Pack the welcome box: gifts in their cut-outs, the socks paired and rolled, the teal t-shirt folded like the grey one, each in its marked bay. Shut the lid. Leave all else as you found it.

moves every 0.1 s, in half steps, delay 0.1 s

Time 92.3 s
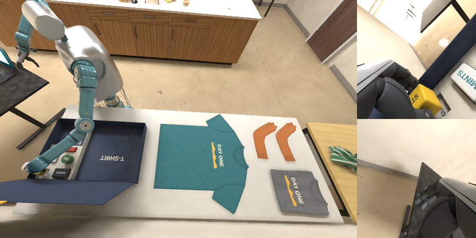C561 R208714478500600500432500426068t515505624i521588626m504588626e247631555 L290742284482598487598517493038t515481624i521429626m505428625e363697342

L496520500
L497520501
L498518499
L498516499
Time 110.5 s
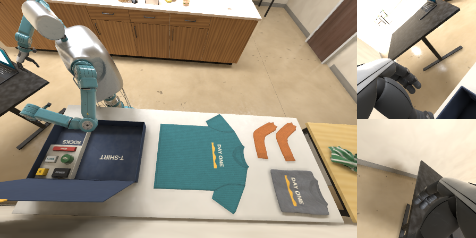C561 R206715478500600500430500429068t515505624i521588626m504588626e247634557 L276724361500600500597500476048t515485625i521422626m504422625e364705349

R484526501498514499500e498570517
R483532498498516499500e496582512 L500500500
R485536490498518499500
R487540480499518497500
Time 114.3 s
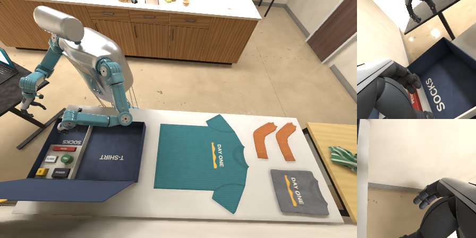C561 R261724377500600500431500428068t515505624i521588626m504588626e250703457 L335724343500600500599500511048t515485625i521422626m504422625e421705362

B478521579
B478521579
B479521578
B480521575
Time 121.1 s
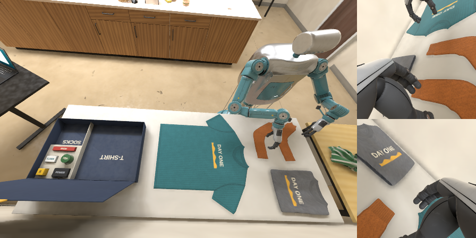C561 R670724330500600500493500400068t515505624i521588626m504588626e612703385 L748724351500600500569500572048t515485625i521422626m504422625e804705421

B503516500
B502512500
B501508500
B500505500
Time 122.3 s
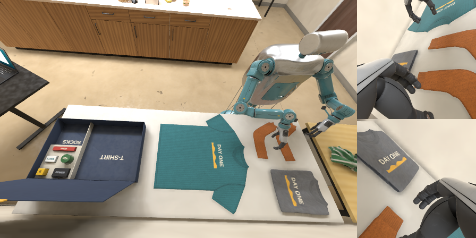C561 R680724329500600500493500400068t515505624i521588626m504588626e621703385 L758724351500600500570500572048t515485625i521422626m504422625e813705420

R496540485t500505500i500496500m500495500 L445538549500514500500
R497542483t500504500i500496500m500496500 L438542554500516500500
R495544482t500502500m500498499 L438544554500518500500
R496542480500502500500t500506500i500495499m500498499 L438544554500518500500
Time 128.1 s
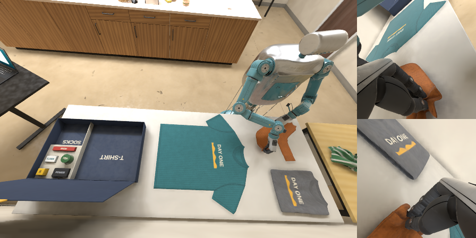C561 R681752324500600500490500401000t515537625i521550626m504550626e624710391 L717752380500600500590500545000t515464626i521449626m505450626e795722430

R530454497500498500500e520484474 L527454500500498500500e514492494
R535456497500498500500 L530458499
R538462496500498500500 L531462500500498500500
R542468496500496500500 L536466500500496500500
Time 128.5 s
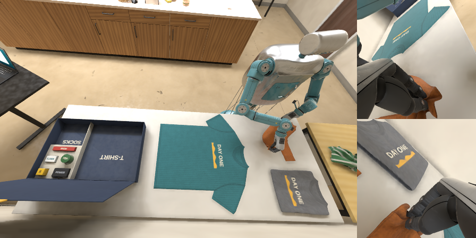C561 R687742323500600500492500400000t515537625i521550626m504550626e628708386 L722742380500600500589500546000t515464626i521449626m505450626e798720429

R545472495 L538472501
R544478497500498500500 L538480501
R539484497500498500500 L534486499501498498500
R530490497 L527490500
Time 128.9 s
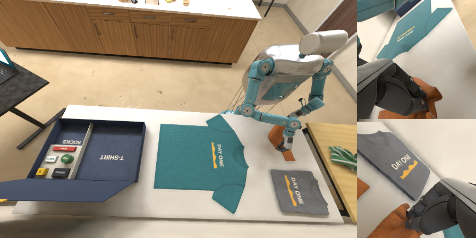C561 R696736323500600500494500400000t515537625i521550626m504550626e636706383 L730736380500600500588500547000t515464626i521449626m505450626e805716429

R521492497500498500500 L518492500500498500500
L509496500
hold
hold
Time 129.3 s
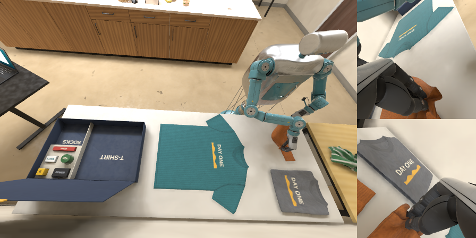C561 R701734322500600500495500400000t515537625i521550626m504550626e640705381 L734734380500600500587500548000t515464626i521449626m505450626e808714430

hold
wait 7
R509504500 L507504499
R518508500500498500500 L516508499500498500500
R528512498 L525512499
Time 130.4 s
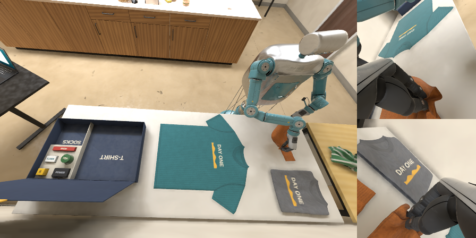C561 R702734322500600500495500400000t515537625i521550626m504550626e640705381 L735734380500600500587500548000t515464626i521449626m505450626e808714431

R535514497500498500500 L531514500500498500500
R539516497500498500500 L533518501500498500500
R539518497 L533518501500496500500
R538518496500496500500 L533518501
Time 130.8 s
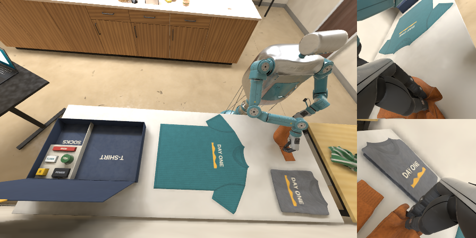C561 R709737322500600500496500400000t515537625i521550626m504550626e646705381 L741737380500600500587500550000t515464626i521449626m505450626e813712435

R538518496 L533518501500498500500
R537520498 L531520500500498500500
R537522498498498499500 L531522500
R534524499 L530524499500498500500
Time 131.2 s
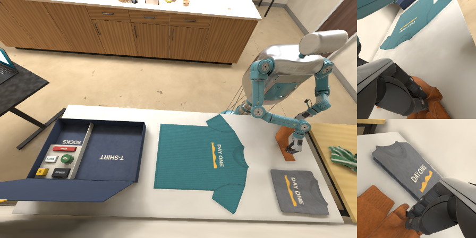C561 R717741321500600501498501400000t515537625i521550626m504550626e653704381 L748741380500600500586500552000t515464626i521449626m505450626e818709441

R532526498500498500500 L527526500
R530528497500496500500e525492499 L527528500500496500500
R530528497e521486495 L527530500
R528530498e520484492 L524530501
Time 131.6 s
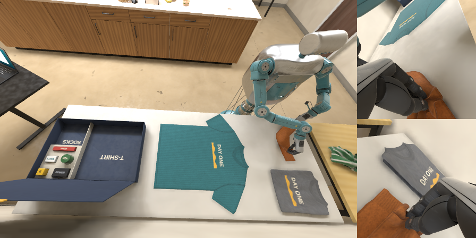C561 R723746321500600500500500400000t515537625i521550626m504550626e660704382 L753746380500600500585500553000t515464626i521449626m505450626e821707445

R528530498500498500500e521484493 L522530500500498500500
R523532498e521484495 L522534500
R521534499e520484496 L518534500
R514532498e517486497 L513532502
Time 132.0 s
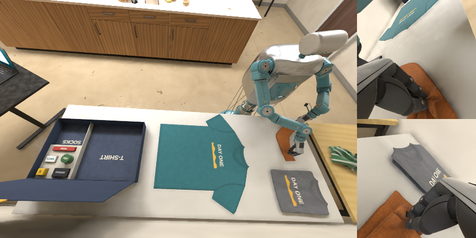C561 R729754320499600500502500400000t515537625i521550626m504550626e665700380 L759754380500600500584500554000t515464626i521450626m505450626e822705449

R512528499e514488498 L509530500
R507522499e510490498 L504524500
R504516500e505494498 L504516502500498500500
R502510501501498498500e503498499 L502508501
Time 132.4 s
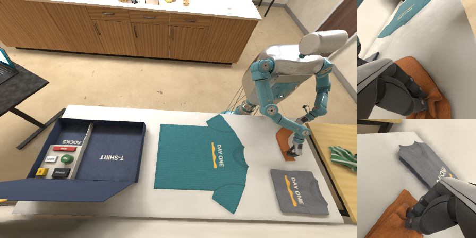C561 R732760320500600500501500400000t515537625i521550626m504550626e668697379 L761760380500600500584500554000t515464626i521450626m505450626e822706450

hold
R500502500500500500500
hold
Lt503469487i498520491m499509495
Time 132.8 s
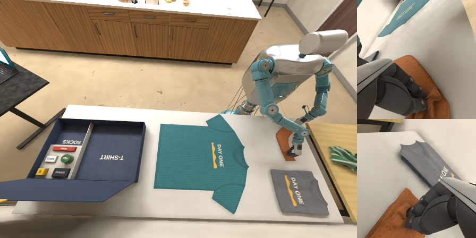C561 R732761320500600500502500400000t515537625i521550626m504550626e668697379 L761761380500600500584500555000t515464626i521449626m505450626e821706451

R501502498t502519492i499492496m500500498 L502500501t502480492i499509496m499501497
R500502496t501496498i501513501m499517500 L505500503t501503498i500488500m499484499
R501500494t501480499i501526500m500529501e502488492 L505502503t501519499i500476501m500471501
R499500493t501475500i500527499m500525500e503486490 L505502503t500524499i500472499m501475500
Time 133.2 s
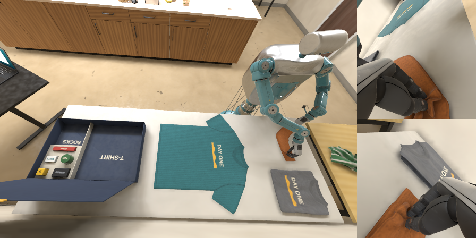C561 R732761319500600500502500400000t514538624i521553626m504554625e669697380 L762761380500600500584500555000t515463625i521448626m504446625e822706451

R498500490t500476500i500523498e504488493 L505500503t500520500i500475497
R499500493t500491500i500508499e504490496 L505500503t500508500i500483497m500494500
R501500494t500498500i500501500m500501500e504490496 L505500503i500495499m500498500
R501500494t500502500e504490496 L505500503i500503501
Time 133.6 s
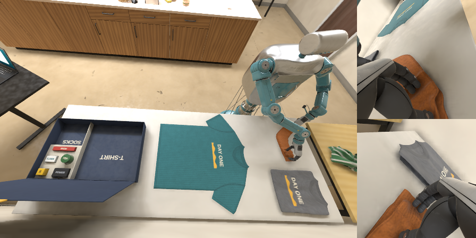C561 R732761318500600500502500400051t515513624i521581625m504578625e670694378 L763761381500600500584500555050t515485624i521418624m504422625e822705452

R501500494 L504500504m500501500
R501498494i500499500 L504500504i500504501
R500500496 L505500503
R501500494 L505500503
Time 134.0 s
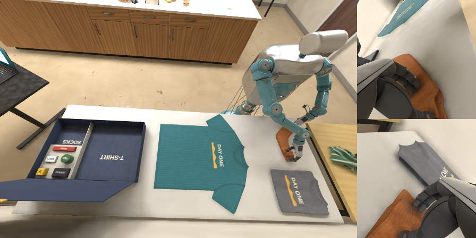C561 R732761317500600500502500400049t515515624i521579625m504579625e671693377 L764761382500600500584500555049t515485624i521420625m504421625e823704453

R501500494 L505500503
R501500494 L505500503
R501500494 L505500503
R499500493 L504500504
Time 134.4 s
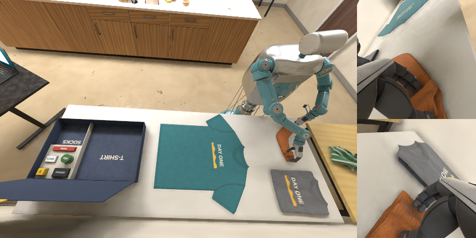C561 R732761315500600500502500400049t515515624i521579625m504579625e672692378 L765761382500600500583500555048t515485624i521421625m504422625e824703453

L503500504
hold
hold
R500482500 L500492500
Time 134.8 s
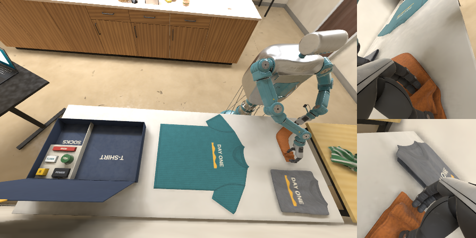C561 R732761314500600500502500400049t515515624i521579625m504579625e672692378 L766761383500600500583500555048t515485625i521422625m504422625e825702454

R499462502 L500484500
R493444505500498500500e463480475 L500474500
R485438513500494500500e448476470 L502472501
R469452527500486500500 L504478502499500502500
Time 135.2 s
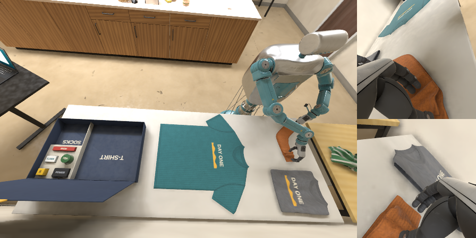C561 R732754315500600500503500400049t515515624i521579625m504578625e668690375 L766758383500600500584500555048t515485625i521422625m504422625e826701454

R452472543502478501500 L504486502498500504500e505494509
R439486552502472501500 L504492504498500504500
R433492559502470501500 L504494504496500503500
R432494560500470500500 L505496503496500503500
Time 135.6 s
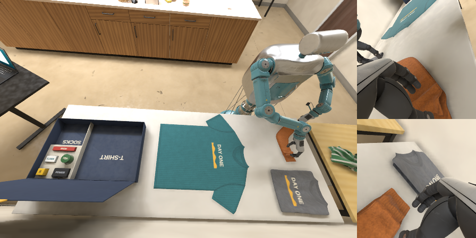C561 R723746323500600500517500401049t515515624i521579625m504578625e649689371 L766754383498600499583503555048t515485625i521422625m504422625e827699455

R432494560500470500500e397492510 L505496503498500504500
R431494558502470501500 L505498503498498504500
R431496558502470501500 L504498504498498504500
R433496559503470499500 L504496504498500504500
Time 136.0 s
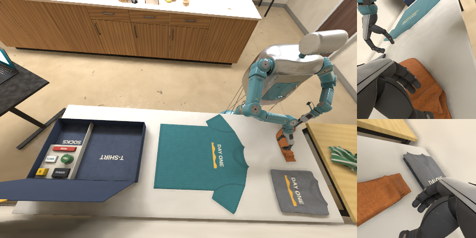C561 R708744335500600499538499408049t515515624i521579625m504578625e627688373 L767753384495600497583506555048t515485625i521422625m504422625e828697457

R433494559503470499500 L504496504498500504500
R433494559502470501500 L507496504496500503500
R433494559502470501500 L505496503496500504500
R433494559502470501500e421464543 L504498504
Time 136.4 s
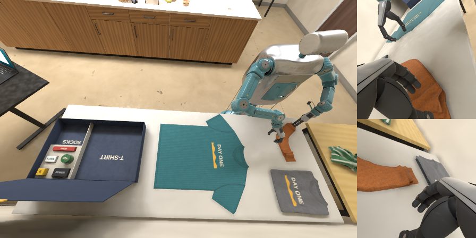C561 R694743348500600499557499418049t515515624i521579625m504578625e607684380 L768752385493600495583509555048t515485625i521422625m504422625e830694458

R434494557500470500500 L505496503498498504500
R439494550500472500500 L505496503498498504500
R448496546502476501500 L504498504498500504500
R461498534502482501500
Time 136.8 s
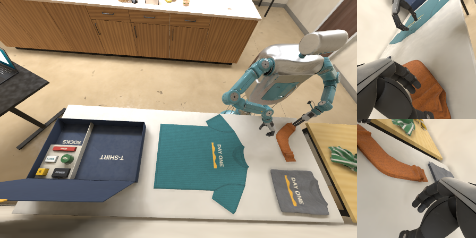C561 R681742359500600499572499431049t515515624i521579625m504578625e591677390 L769752385490599493582512556048t515485625i521422625m504422625e831691460

R473498523502488501500 L504498502499500502500
R486500511
hold
R500500500
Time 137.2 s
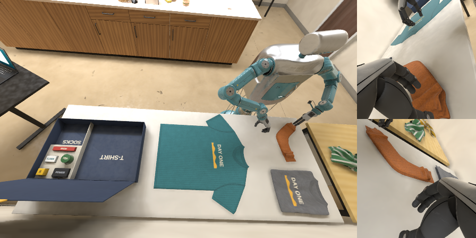C561 R674741366500600500580500440049t515515624i521579625m504578625e586674396 L770751386488599492582514556048t515485625i521422625m504422625e832690461

hold
L498502499t500497500i500502500m500503500
L499506497m500501500
L498512495501500498500t500489498i500507499m500504499
L495520493501498498500t500499500i500500501m500501500
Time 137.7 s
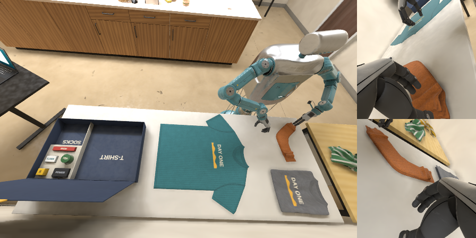C561 R674741366500600500580500440049t515515624i521579625m504578625e586674396 L770752386488599492582514556045t515483625i521423625m504424625e831691461

L493526492502498496500t500491499i500505500m500504500
L495526493502498496500t500503501i500500501m500500501
L495522491
L496516494m500499500
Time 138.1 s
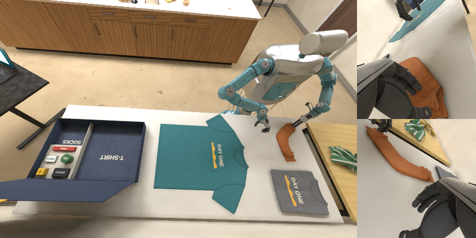C561 R674741366500600500580500440049t515515624i521579625m504578625e586674396 L769757384491599493582511557035t515476624i521427625m504426625e829696459

L497512496501500498500
L498510499
L500510500
L500510500
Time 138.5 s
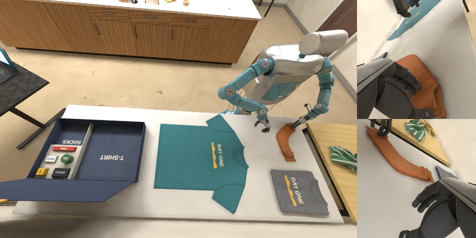C561 R674741366500600500580500440049t515515624i521579625m504578625e586674396 L768760383491599494582510557040t515481625i521426626m504426625e827698459

L500508500
hold
L500502500
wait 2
L498502499t500494500i500506500m500505500
L496502498
